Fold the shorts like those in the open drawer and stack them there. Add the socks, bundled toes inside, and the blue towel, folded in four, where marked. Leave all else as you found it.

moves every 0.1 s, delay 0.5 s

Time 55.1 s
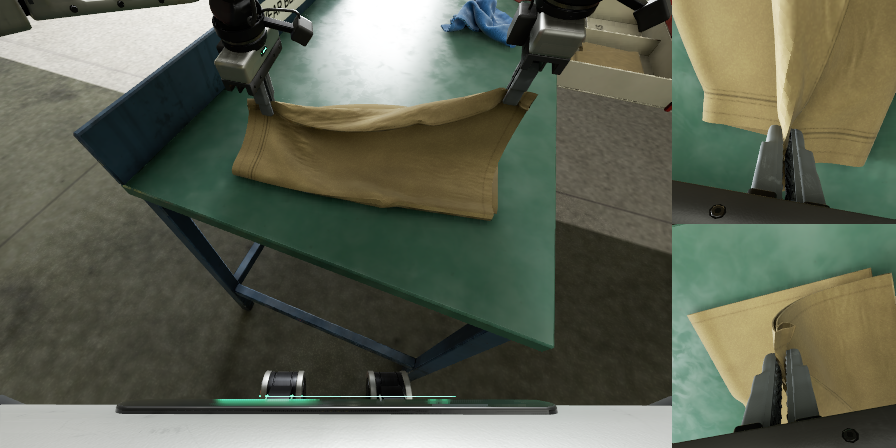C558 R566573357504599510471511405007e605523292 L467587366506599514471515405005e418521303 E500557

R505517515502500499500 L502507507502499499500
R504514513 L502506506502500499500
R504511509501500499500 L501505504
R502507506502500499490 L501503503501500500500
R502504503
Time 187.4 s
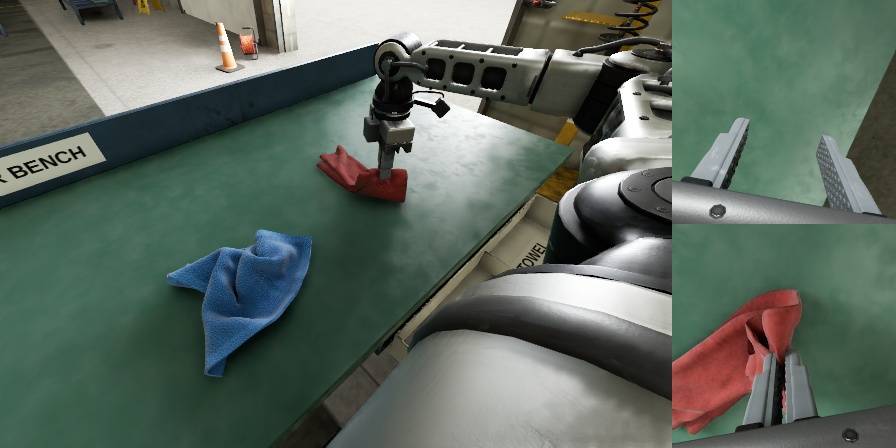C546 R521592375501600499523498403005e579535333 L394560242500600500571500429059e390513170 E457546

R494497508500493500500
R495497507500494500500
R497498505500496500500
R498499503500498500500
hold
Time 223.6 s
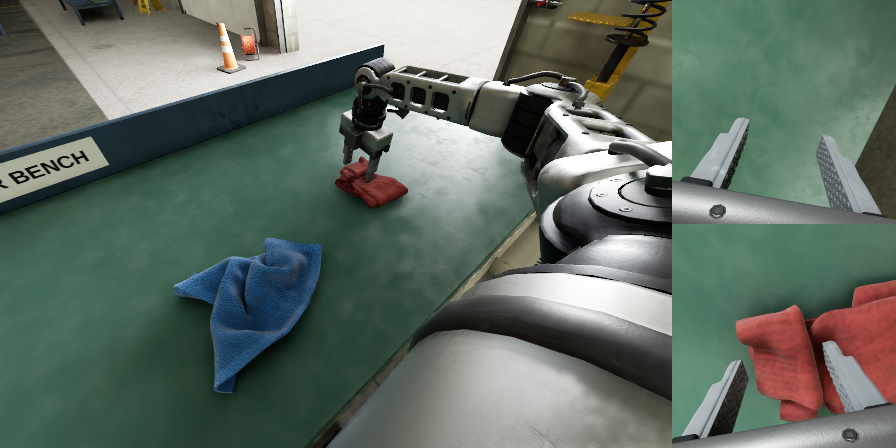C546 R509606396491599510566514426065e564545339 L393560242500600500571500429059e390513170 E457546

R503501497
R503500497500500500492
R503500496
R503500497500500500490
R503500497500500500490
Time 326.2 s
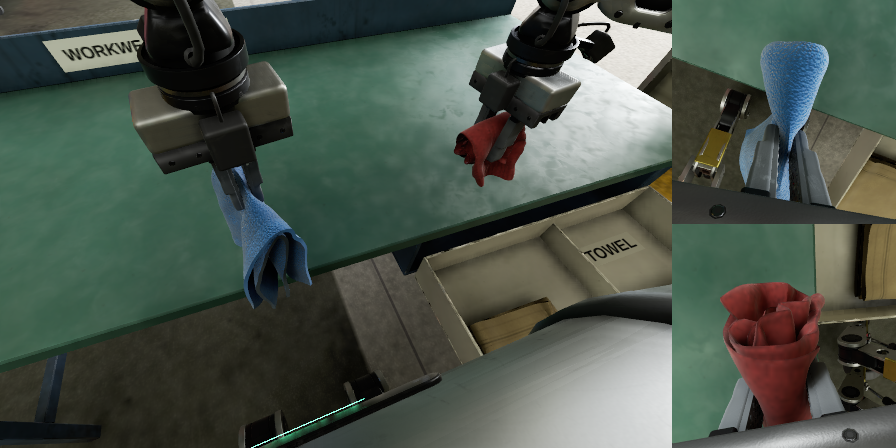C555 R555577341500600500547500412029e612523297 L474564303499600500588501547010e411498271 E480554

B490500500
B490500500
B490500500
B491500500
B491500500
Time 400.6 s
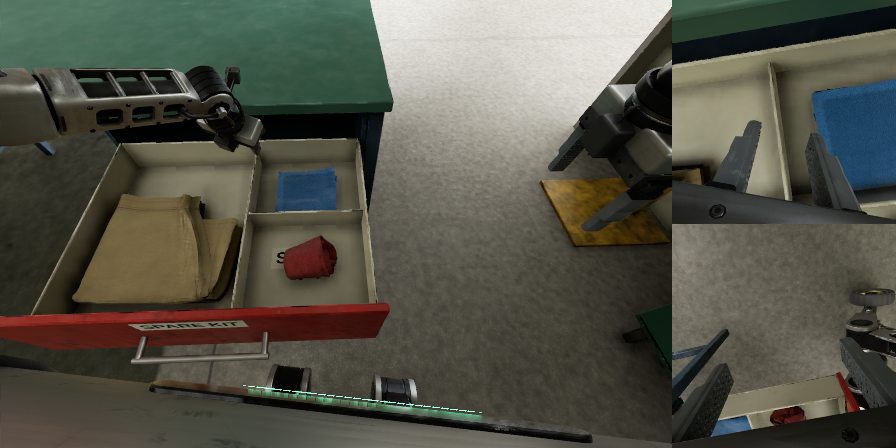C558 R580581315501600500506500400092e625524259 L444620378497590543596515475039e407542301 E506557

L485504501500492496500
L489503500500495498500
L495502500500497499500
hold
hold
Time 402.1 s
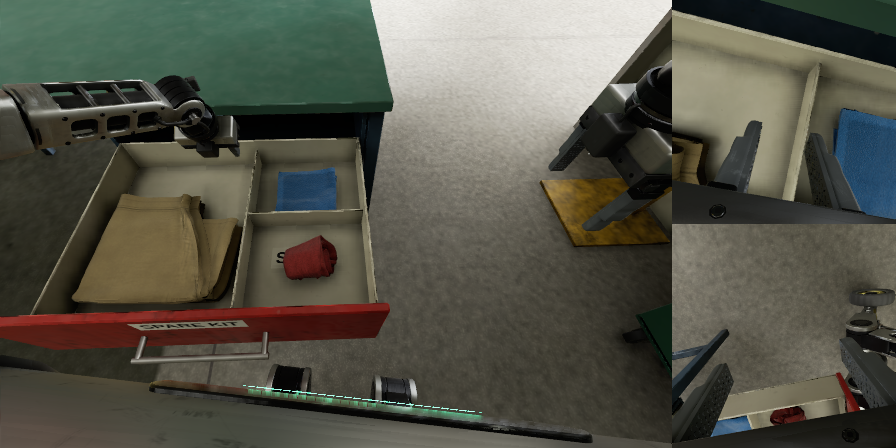C558 R580581315501600500506500400092e625524259 L434624377497590543600500506044e401544297 E506557

L533508494500500500505
L535511493500500500500
L536513494501500500505
L534516494
L530517494501500500505
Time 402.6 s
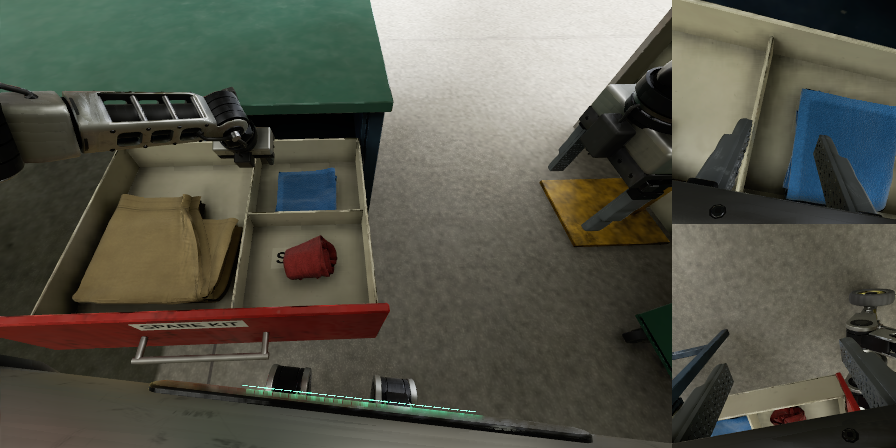C558 R580582315501600500506500400092e625524259 L452628374497590544600501505054e409547301 E506557

L523519495
L516521495
L509525496
L504529498
L501529498
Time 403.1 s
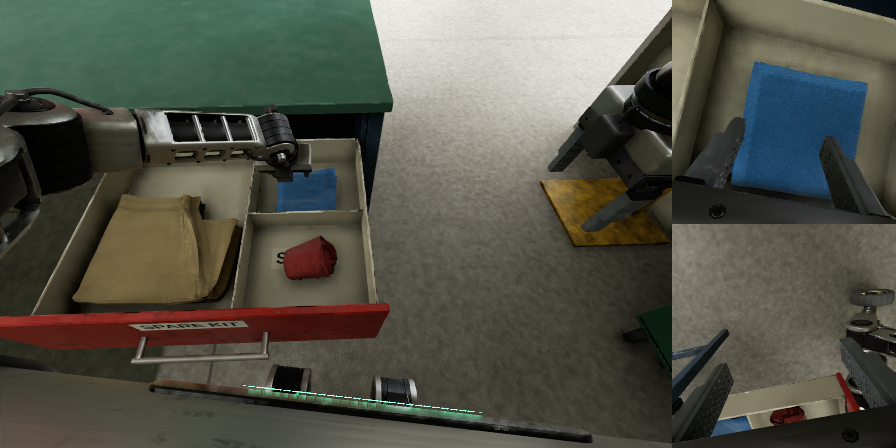C558 R580582315501600500506500400092e625524259 L471635371497589545600501506069e422553305 E506557

L501525499
L500518501
L500512501
L500507501
hold
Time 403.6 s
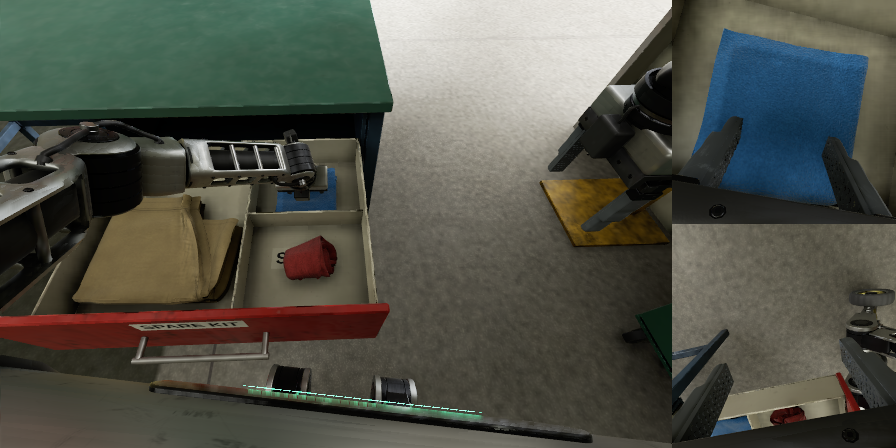C558 R580582315501600500506500400092e625524259 L478650369497589545600501506069e434563304 E506557

L500500500
hold
hold
L500500502
L500500504
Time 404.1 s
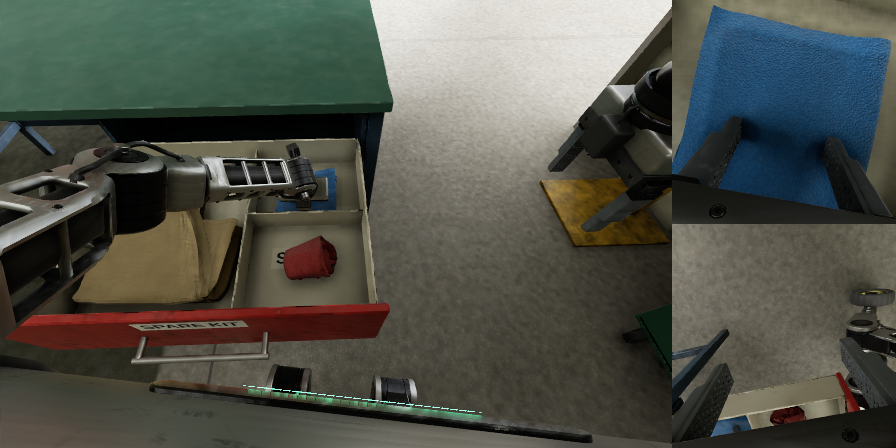C558 R580582315501600500506500400092e625524259 L478656370497589545600501505069e438567302 E506557

L500500507501500500500
L500501509
L500501508
L499500508
L499500509501500500500
L499501509
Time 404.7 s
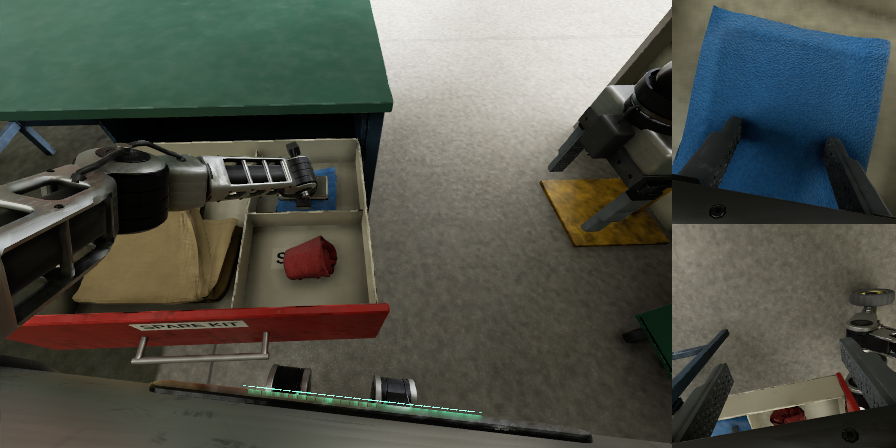C558 R580582315501600500506500400092e625524259 L478656371497589545600501505069e438567302 E506557

L500501507
L500500506
L500500505501499500500
L500501503
hold
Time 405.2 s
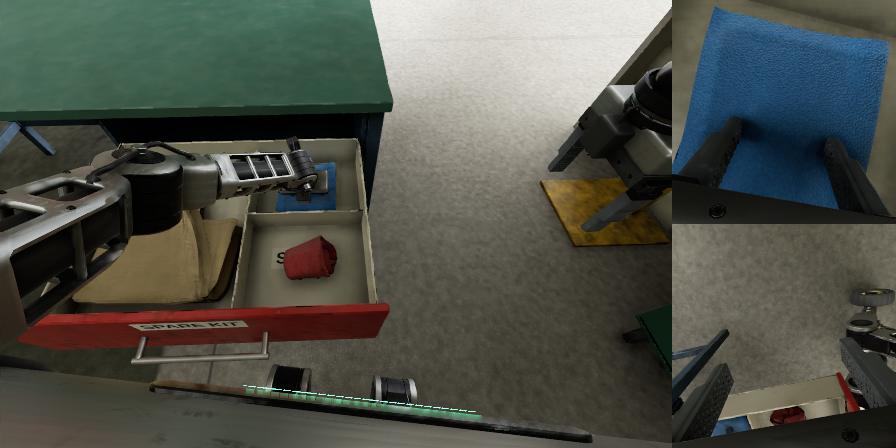C558 R580582315501600500506500400092e625524259 L477656376497589546600501505069e442567302 E506557

hold
L500493500499501500497
L500486499
L499484498498505502500
L500485497497510503500
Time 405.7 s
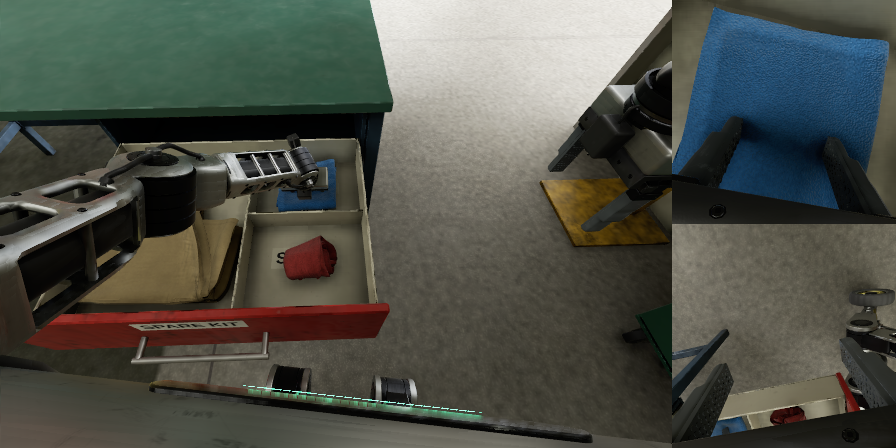C558 R580582315501600500506500400092e625524259 L477656378496588547600501506069e446568302 E506557

L500487497498513503500
L500489496498515504497e488488506
L500491496498516505500
L501492497498516505500
L501493496498516505500
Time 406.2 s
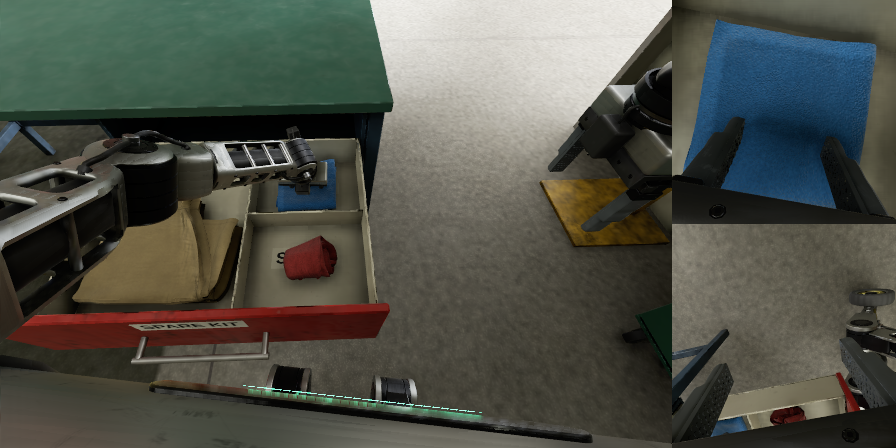C558 R580582315501600500506500400092e625524259 L477651377498589545600502500066e441565304 E506557

L500494496498517505497
L500495496498517504500
L500496496498516504500
L500498496498516505500
L500498497498516505496
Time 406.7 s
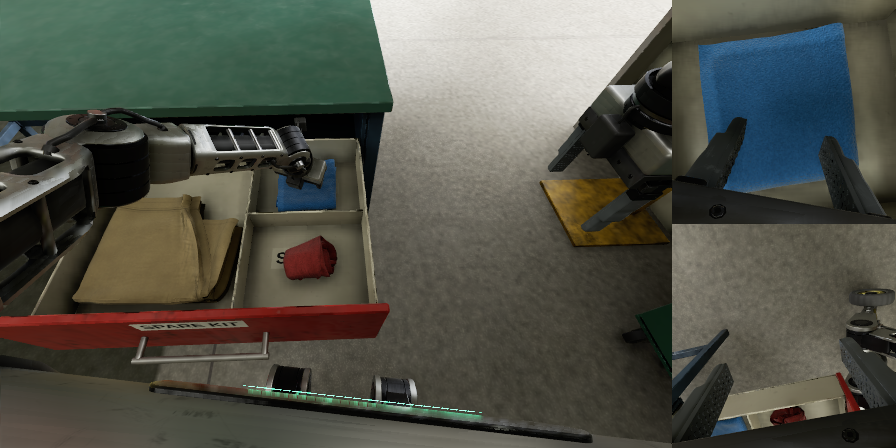C558 R580582315501600500506500400092e625524259 L478645375503591541594511468063e434558306 E506557

L500499497498517503500
L500500497499517502500
L501501497500517502500
L501501496501517502500
L500501496500517501500
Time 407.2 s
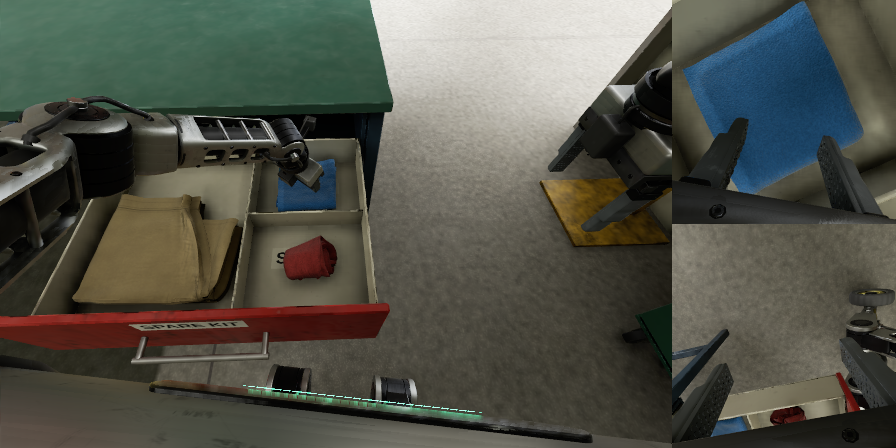C558 R580582315501600500506500400092e625524259 L478643373507593536580517442056e432556307 E506557

L500501497500517501496
L500502497500517502500
L500503497500517502497
L500504497500517502500
L500505496501517501500
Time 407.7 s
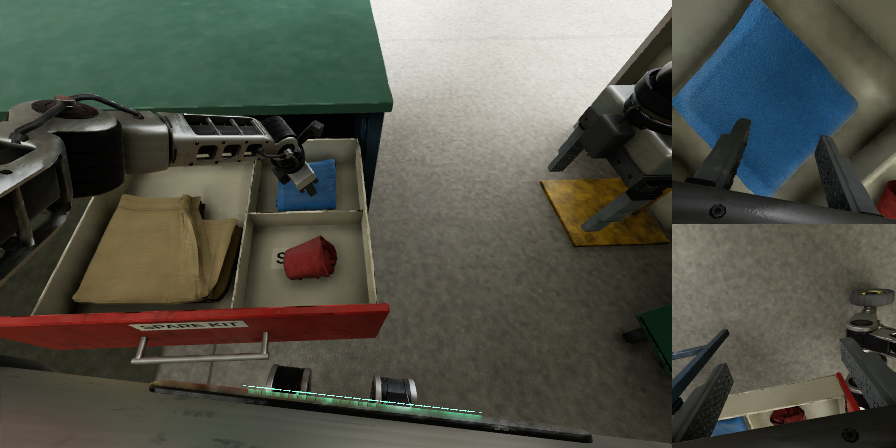C558 R580582315501600500506500400092e625524259 L478643371514594532556519420056e429555307 E506557

L500505496501515501500
L499504498500512501500
L500503498500510501500
L500503499500507501500
hold
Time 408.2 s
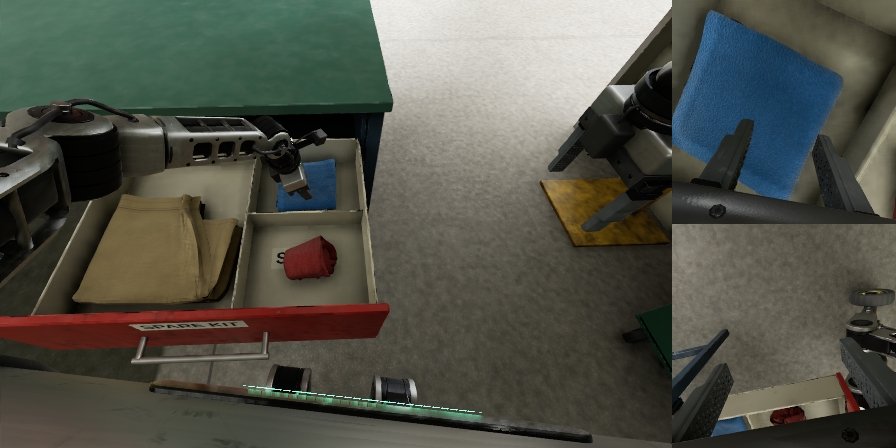C558 R580582315501600500506500400092e625524259 L478645370521594526527520406052e428556306 E506557

L500500499500501500500
L500500499
hold
hold
L500503500
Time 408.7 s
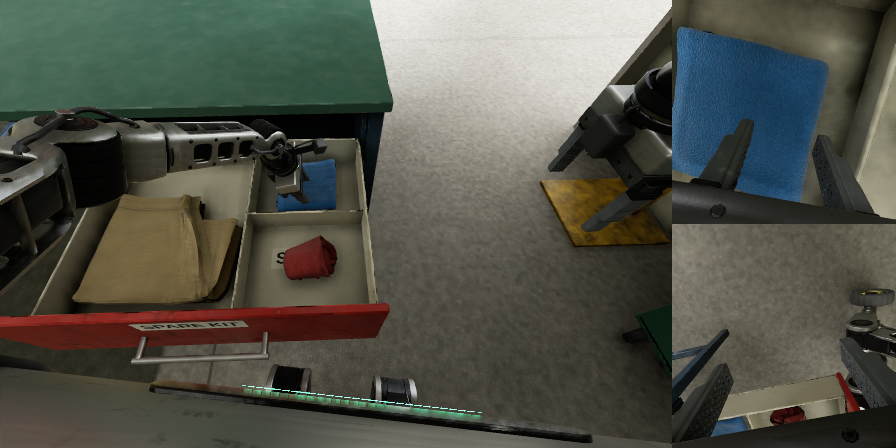C558 R580582315501600500506500400092e625524259 L478647369524594523508521403052e429558305 E506557

L500506500
L500509500
L500511500
L499512500
L499512499
L500512500
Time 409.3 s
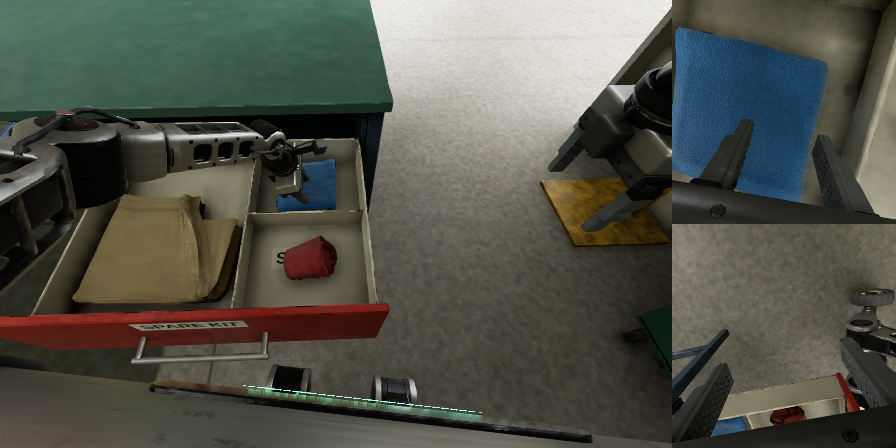C558 R580582315501600500506500400092e625524259 L478647368524594522508521403052e429559305 E506557

L500512500
L500511500
L499509500500499500500
L499507500500499500497
L500504500500500500496
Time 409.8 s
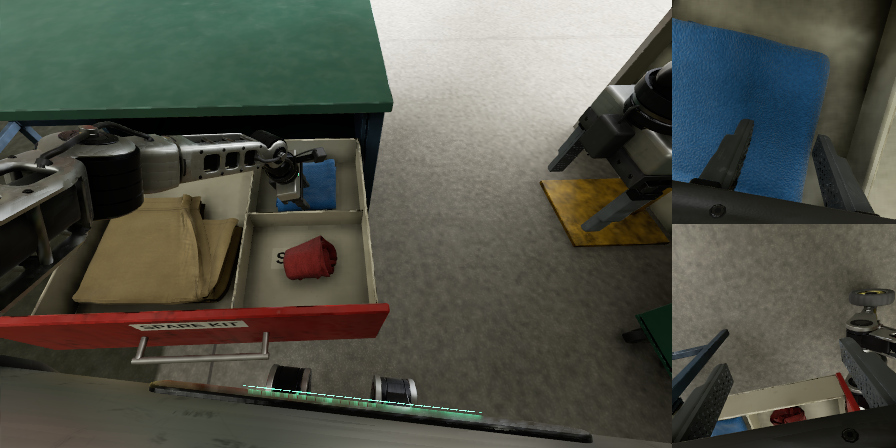C558 R580582315501600500506500400092e625524259 L478653368524594522508521403052e432563304 E506557

hold
L500501499500500500503
hold
L500501500
hold
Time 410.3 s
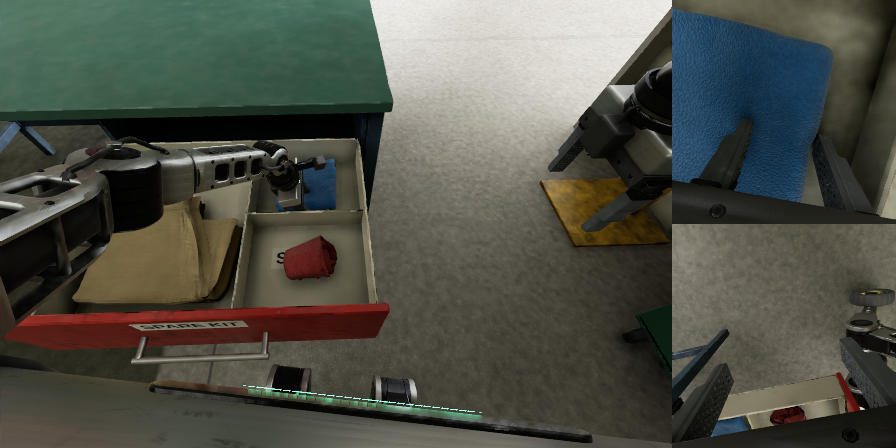C558 R580582315501600500506500400092e625524259 L477659368524594522509521403049e437566302 E506557

hold
hold
hold
L500502500
hold
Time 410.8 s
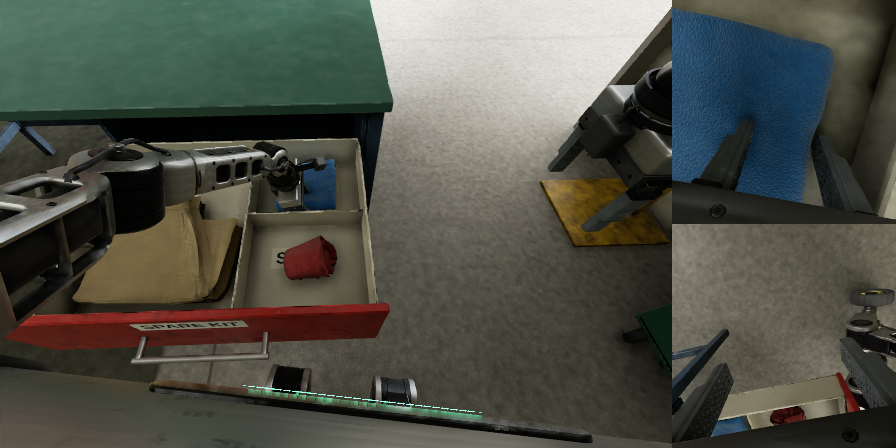C558 R580582315501600500506500400092e625524259 L477659368524594523509521403051e437567302 E506557

hold
hold
L500502500500500500490
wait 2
L500501500
L500501500500500501490
L500501500500500500490
L500502499
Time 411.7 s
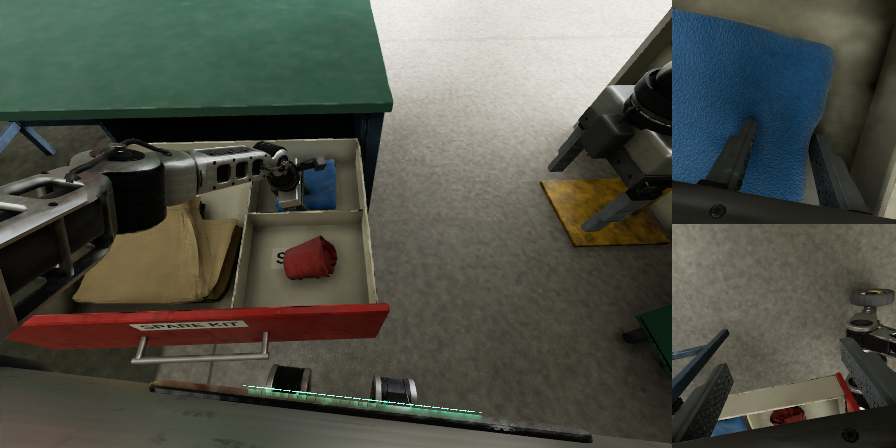C558 R580582315501600500506500400092e625524259 L477659368524594522509521403041e437567302 E506557

L500502499499500500500
L500502499499500500493
hold
hold
hold
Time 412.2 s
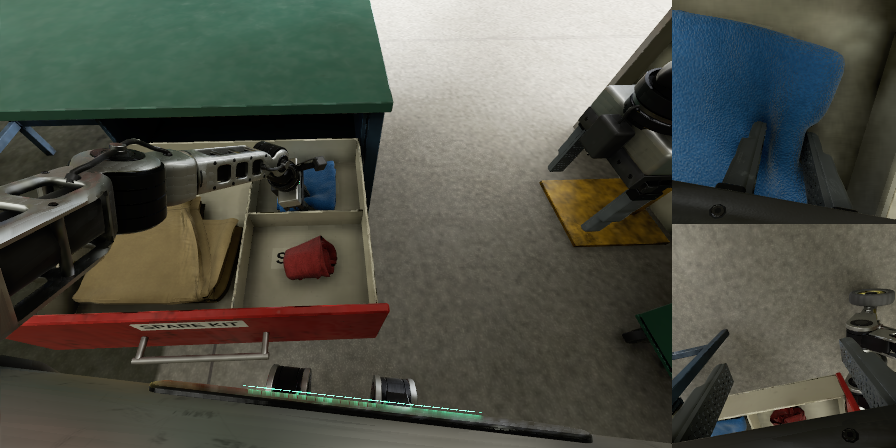C558 R580582315501600500506500400092e625524259 L477659368524594523509522403031e437567302 E506557

L500503499499500501490
L500502499499500501490
L500503498
hold
L500503498500500500491
hold
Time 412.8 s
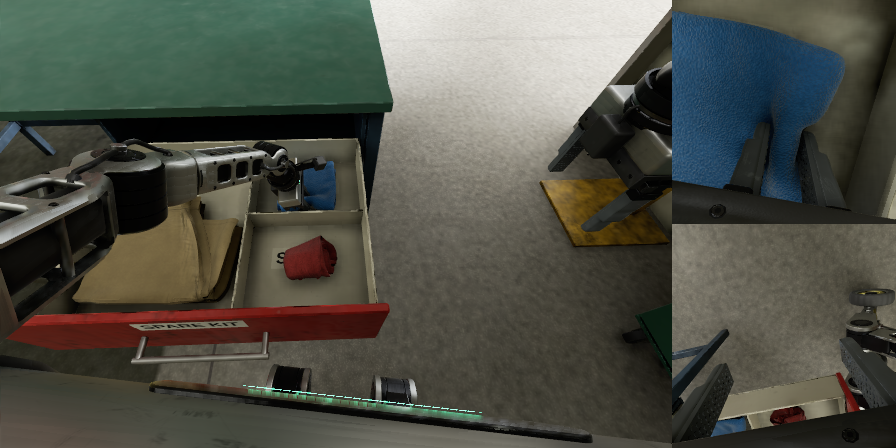C558 R580582315501600500506500400092e625524259 L477659369524594523509521403025e438567302 E506557

L500504498499500500500
hold
L500503497499500500493
hold
L500504498
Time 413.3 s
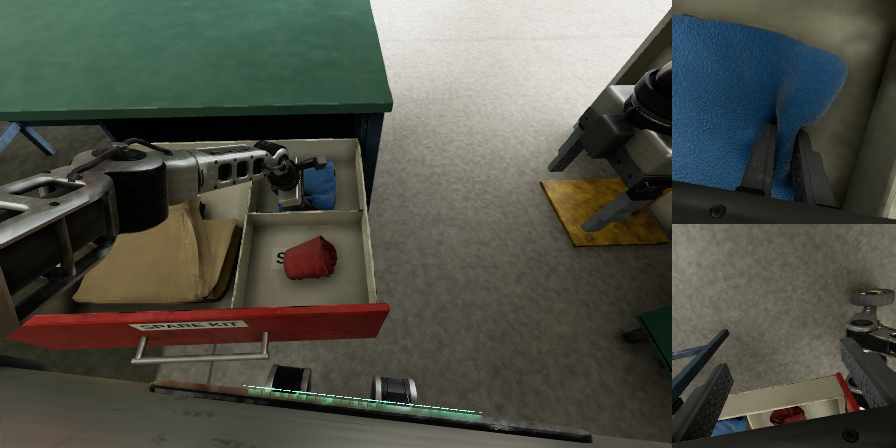C558 R580582315501600500506500400092e625524259 L477659369524594523508522403014e438566303 E506557

hold
hold
hold
L500498499
L500493499
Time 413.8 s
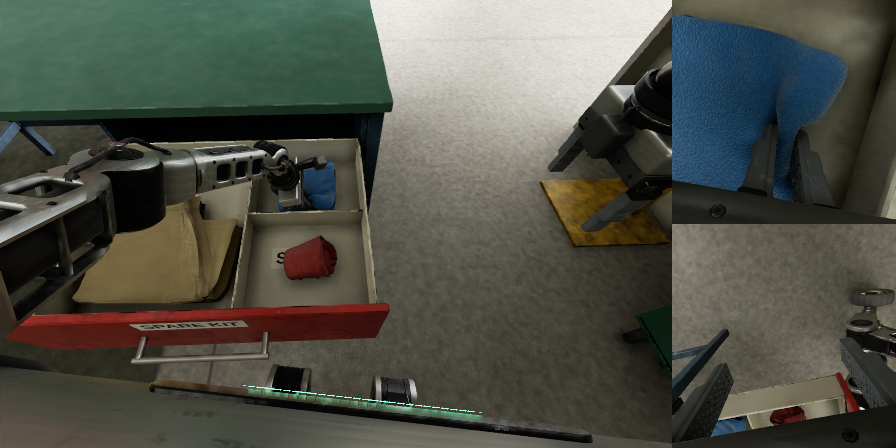C558 R580582315501600500506500400092e625524259 L477658369524594523508522403013e437566303 E506557

L500486501
L500480503499500500500
L499478505
L499478505
L500477505499499500500
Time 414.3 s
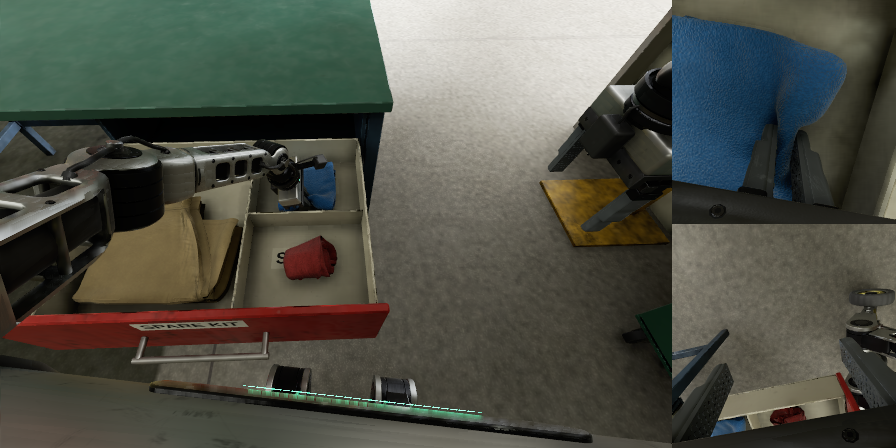C558 R580582315501600500506500400092e625524259 L477657369524594523508521403013e437566303 E506557

L500477506497500500500
L500476507497500499500
L500476508497500499500
L500477507497500500500
L500479507497500500500
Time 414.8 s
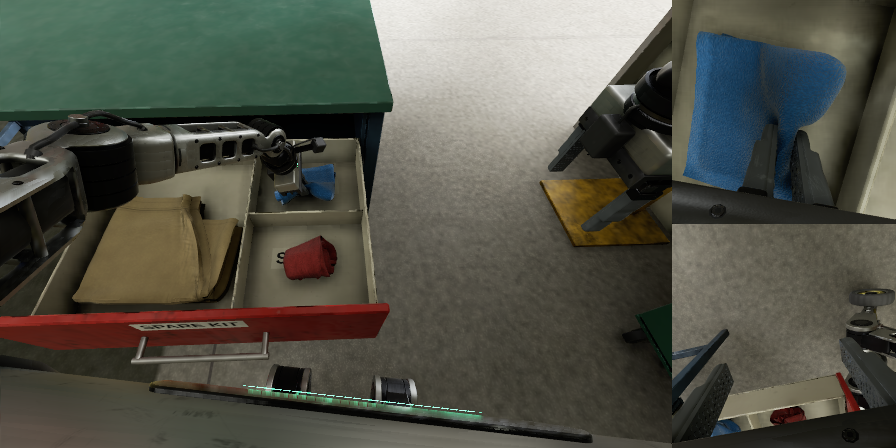C558 R580582315501600500506500400092e625524259 L477647370524595522508520402013e431560305 E506557

L500484505497498500500
L500487504497496500500
L500489503497491499500
L501491503497487499500
L501492502498486499500
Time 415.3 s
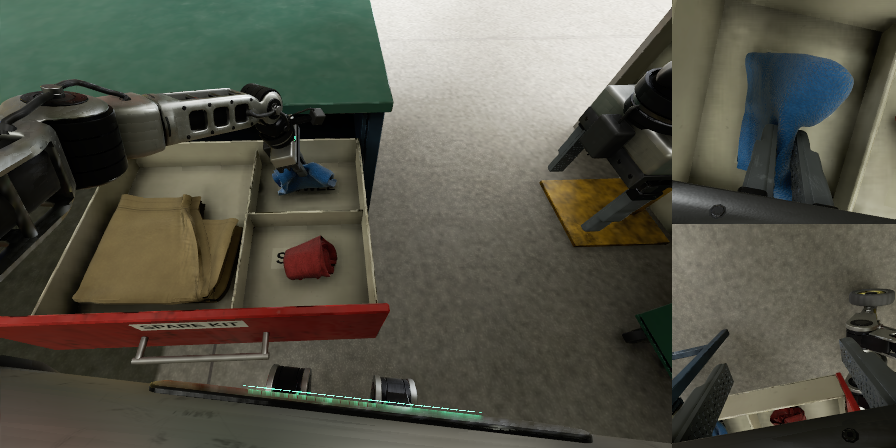C558 R580582315501600500506500400092e625524259 L477634374524596517508515401013e430553308 E506557

L502492502498486499500
L502493502497486499500
L503493502497486499500
L504494502497486499500
L504495501498486499500
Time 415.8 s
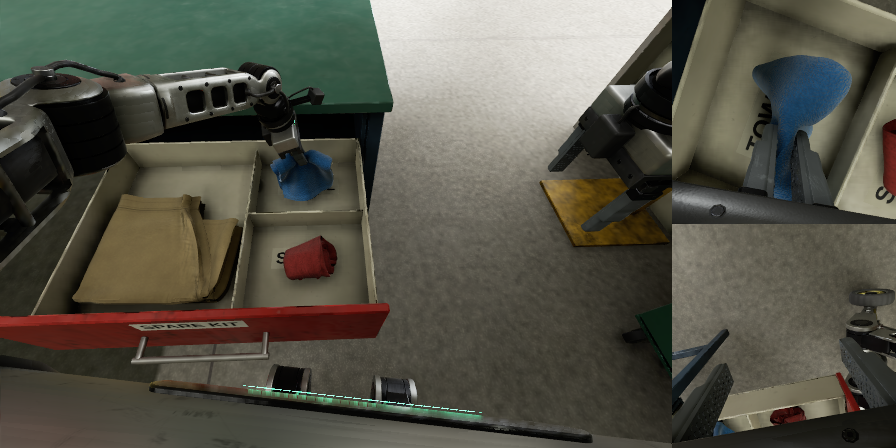C558 R580582315501600500506500400092e625524259 L477627376523596515523510403013e431550309 E506557

L504496501498485499500
L504496501497485499500
L505497501497486499500
L504499501498486498500
L503500501498486498500
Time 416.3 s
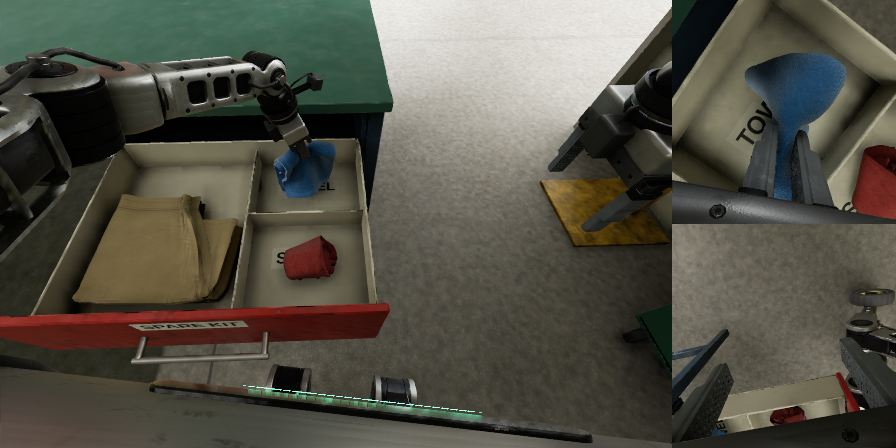C558 R580582315501600500506500400092e625524259 L479623377521596516547504412013e432547310 E506557

L504500500498486497500
L505500500498486497500
L504500501499486497500
L505500501499486497500
L505500500499486496500
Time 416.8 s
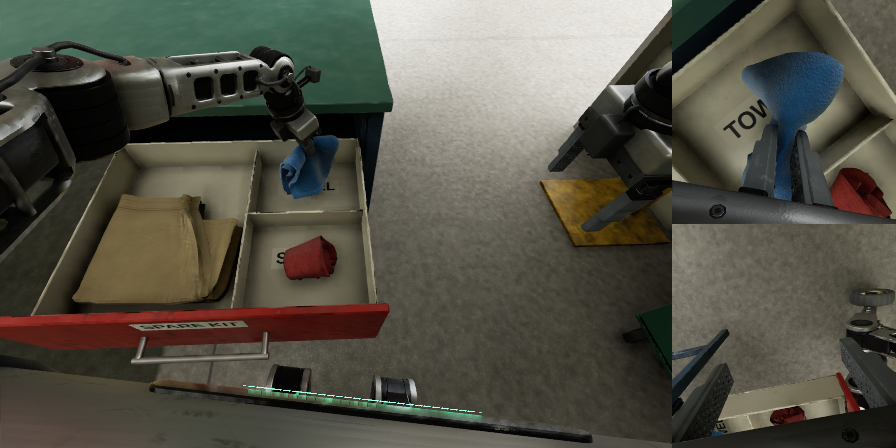C558 R580582315501600500506500400092e625524259 L481622378519597518569499428012e433546311 E506557

L505500500499486496500
L504501501498486497500
L505501501498486497500
L505501500499486497500
L505501500499486497500
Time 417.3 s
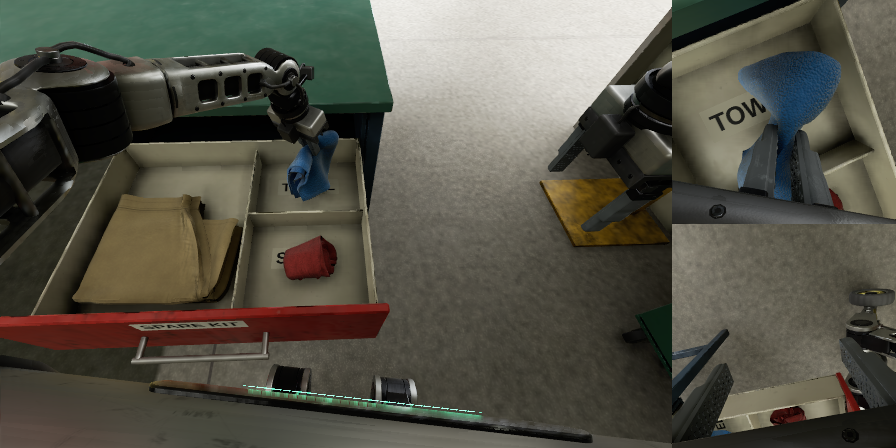C558 R580582315501600500506500400092e625524259 L484622378520596520585493448012e434546311 E506557

L505501501498486497500
L505501501498486497500
L505501501499486497500
L505502500499488497500
L504502500499490497500
